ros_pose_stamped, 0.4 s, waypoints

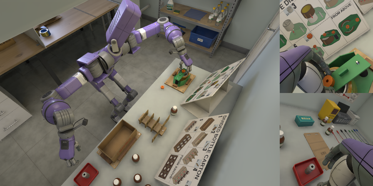R 419 -620 176, 0 0 -100, 57 -82 0, 40, tips 15 20 125, 23 74 125, 6 74 125, -10 40 66. L 549 274 92, -1 0 -100, -99 14 1, 24, tips 14 -25 124, 23 -65 125, 6 -64 125, -10 -40 66. Base. Camera 794 -569 935, -38 46 -81, 80 60 -3
right_pose: {position: {x: 0.4191, y: -0.6196, z: 0.1764}, orientation: {x: 0.954, y: 0.301, z: -0.002, w: 0.002}}
right_gripper: {position: 0.0397}
right_thumb: {thumb_x: 0.0149, thumb_y: 0.0195, thumb_z: 0.1246}
right_index: {index_x: 0.0234, index_y: 0.0742, index_z: 0.1250}
right_middle: {middle_x: 0.0063, middle_y: 0.0742, middle_z: 0.1249}
right_ring: {ring_x: -0.0101, ring_y: 0.0404, ring_z: 0.0661}
left_pose: {position: {x: 0.5490, y: 0.2743, z: 0.0921}, orientation: {x: 0.656, y: -0.755, z: -0.002, w: 0.002}}
left_gripper: {position: 0.0239}
left_thumb: {thumb_x: 0.0144, thumb_y: -0.0254, thumb_z: 0.1242}
left_index: {index_x: 0.0235, index_y: -0.0645, index_z: 0.1251}
left_middle: {middle_x: 0.0059, middle_y: -0.0641, middle_z: 0.1253}
left_ring: {ring_x: -0.0097, ring_y: -0.0405, ring_z: 0.0661}
base: {forward: 0.0000, left: 0.0000, turn_left: 0.000}

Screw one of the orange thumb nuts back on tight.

right_pose: {position: {x: 0.4193, y: -0.6194, z: 0.1765}, orientation: {x: 0.954, y: 0.301, z: -0.002, w: 0.002}}
right_thumb: {thumb_x: 0.0150, thumb_y: 0.0195, thumb_z: 0.1247}
right_index: {index_x: 0.0234, index_y: 0.0743, index_z: 0.1250}
right_middle: {middle_x: 0.0063, middle_y: 0.0734, middle_z: 0.1248}
right_ring: {ring_x: -0.0101, ring_y: 0.0404, ring_z: 0.0662}
left_pose: {position: {x: 0.5484, y: 0.2748, z: 0.0920}, orientation: {x: 0.467, y: -0.884, z: -0.003, w: 0.000}}
left_gripper: {position: 0.0040}
left_thumb: {thumb_x: 0.0165, thumb_y: -0.0445, thumb_z: 0.1189}
left_index: {index_x: 0.0225, index_y: -0.0578, index_z: 0.1226}
left_middle: {middle_x: 0.0059, middle_y: -0.0566, middle_z: 0.1219}
left_ring: {ring_x: -0.0097, ring_y: -0.0405, ring_z: 0.0636}
